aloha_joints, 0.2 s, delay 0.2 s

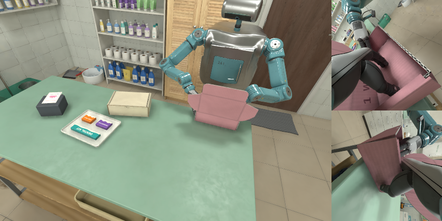R joints 53 37 -50 104 63 -48 -57, 571 -89 808, 58 11 -80, -4 99 10, 4, tips 15 38 123, 20 57 123, 5 58 124. L joints 56 24 -44 95 68 -78 -42, 522 65 797, 10 0 -100, -6 100 -1, 71, tips 15 -4 125, 20 -88 125, 4 -92 125. Torso joints 207. Base. Camera 1382 25 1465, -73 -28 -63, -38 92 3
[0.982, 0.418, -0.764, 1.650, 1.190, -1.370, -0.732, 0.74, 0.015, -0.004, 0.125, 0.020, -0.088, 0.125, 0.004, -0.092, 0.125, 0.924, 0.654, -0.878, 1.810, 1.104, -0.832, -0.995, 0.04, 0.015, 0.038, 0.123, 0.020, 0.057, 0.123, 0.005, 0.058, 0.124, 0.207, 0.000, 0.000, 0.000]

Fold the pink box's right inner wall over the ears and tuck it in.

[0.975, 0.417, -0.770, 1.640, 1.186, -1.366, -0.741, 0.77, 0.015, -0.002, 0.125, 0.021, -0.091, 0.125, 0.004, -0.092, 0.125, 0.865, 0.665, -0.884, 1.848, 0.978, -0.749, -0.991, 0.00, 0.017, 0.054, 0.117, 0.020, 0.047, 0.119, 0.005, 0.050, 0.120, 0.207, 0.000, 0.000, 0.000]
